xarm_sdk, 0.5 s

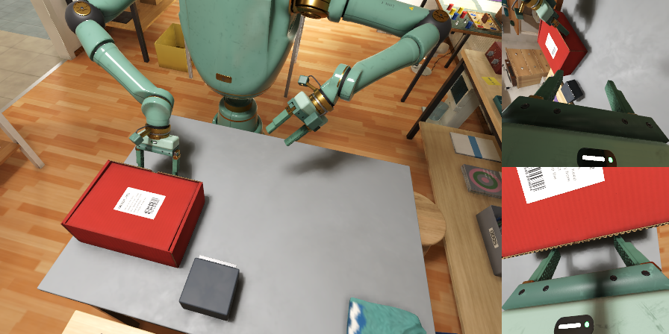R 522 -57 91, 43 5 -90, 12 -99 0, 100. L 375 269 249, 43 -56 -71, -42 57 -71, 79. Base. Camera 917 349 784, -60 -17 -79, -35 94 6
right.set_servo_cartesian([521.7, -57.4, 91.5, -179.9, -25.5, 6.9])
right.set_gripper_position(775)
left.set_servo_cartesian([375.3, 269.4, 249.5, -135.0, 0.5, -143.4])
left.set_gripper_position(608)
base.move(0.0, 0.0, 0.0)

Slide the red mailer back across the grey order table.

right.set_servo_cartesian([542.0, -55.5, 91.0, -180.0, -25.5, 7.0])
left.set_servo_cartesian([375.5, 269.6, 249.5, -135.0, 0.5, -143.4])
base.move(0.0, -0.2, 0.0)
